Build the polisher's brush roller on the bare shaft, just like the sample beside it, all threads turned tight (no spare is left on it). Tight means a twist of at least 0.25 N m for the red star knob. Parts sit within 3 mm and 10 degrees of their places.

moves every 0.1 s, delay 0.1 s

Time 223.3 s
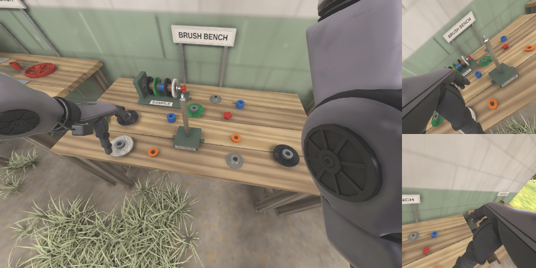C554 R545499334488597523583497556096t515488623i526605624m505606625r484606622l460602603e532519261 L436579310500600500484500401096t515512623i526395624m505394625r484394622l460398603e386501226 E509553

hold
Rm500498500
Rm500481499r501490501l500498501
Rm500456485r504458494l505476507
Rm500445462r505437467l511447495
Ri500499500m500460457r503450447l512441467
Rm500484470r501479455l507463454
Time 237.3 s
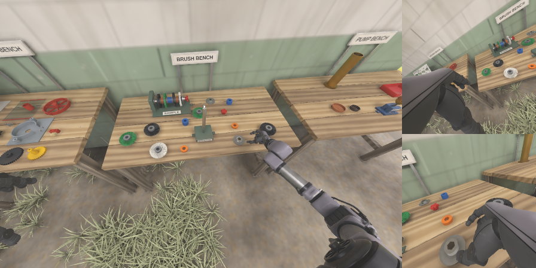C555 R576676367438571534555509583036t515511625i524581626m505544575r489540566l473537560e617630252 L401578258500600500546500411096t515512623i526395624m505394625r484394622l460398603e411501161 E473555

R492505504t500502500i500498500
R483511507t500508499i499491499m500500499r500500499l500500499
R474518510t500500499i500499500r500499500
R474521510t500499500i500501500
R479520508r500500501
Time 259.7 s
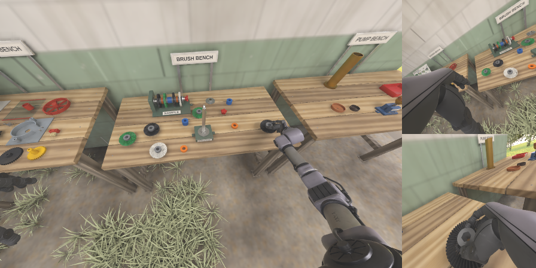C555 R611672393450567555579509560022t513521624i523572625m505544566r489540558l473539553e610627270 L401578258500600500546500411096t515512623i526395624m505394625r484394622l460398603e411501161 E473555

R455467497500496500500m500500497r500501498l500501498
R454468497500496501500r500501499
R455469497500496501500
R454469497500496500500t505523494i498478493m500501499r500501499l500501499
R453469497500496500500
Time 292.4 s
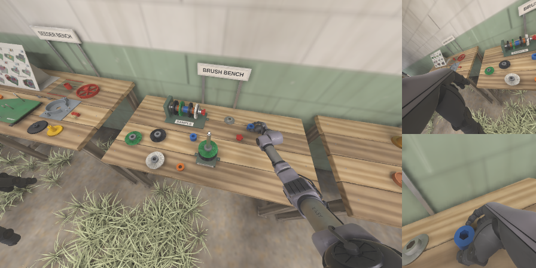C555 R587688398440564548568509572036t515511624i524581625m505544574r489540566l473538559e591635277 L401578258500600500546500411096t515512623i526395624m505394625r484394622l460398603e411501161 E473555

Rt500502500i500498500
R500501500t500505500i499495500
Rt500508500i499492500
Rt500510500i499495500
Rt500499500i500499500
Rt501505499i500492499m500500499
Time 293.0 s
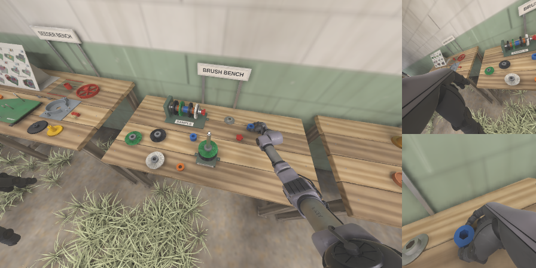C555 R587688398440564548568509572027t515517625i523576626m505544574r489540566l473538559e590635277 L401578258500600500546500411096t515512623i526395624m505394625r484394622l460398603e411501161 E473555

Rt502514497i499483496m500500497r500500497l500500498
R500498500t502523495i498478494
R500487500500499500500m500500497r500500497l500500497
R498474498500498500500t503524495i498477494m500500497r500500497
R491465493500493500500t504523495m500500497l500500498
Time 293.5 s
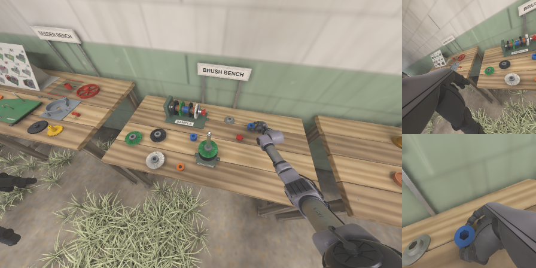C555 R587683397440564547568509573025t513518624i523573625m505544570r489540562l473538556e594634276 L401578258500600500546500411096t515512623i526395624m505394625r484394622l460398603e411501161 E473555

R481461487500488500500t505523495m500500497r500500497l500500498
R474465483500485500500
R470468481500482500500m500500497r500501497l500501498
R469471480500481501500
R469470480500481501500m500500497r500501498l500501498
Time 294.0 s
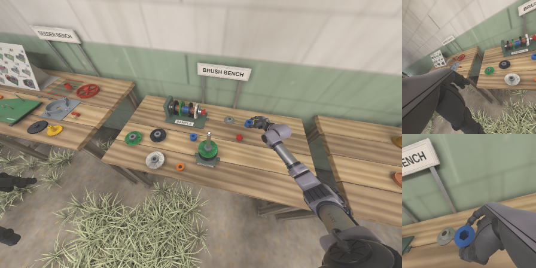C555 R573665388430565530546509588025t513518624i523573625m505544565r488541557l473538553e608629270 L401578258500600500546500411096t515512623i526395624m505394625r484394622l460398603e411501161 E473555

R469470480500481500500
R469471480500481500500
R468470480500480501500m500501499r500501499l500501499
R469471481500481501500
R469471481500481500500
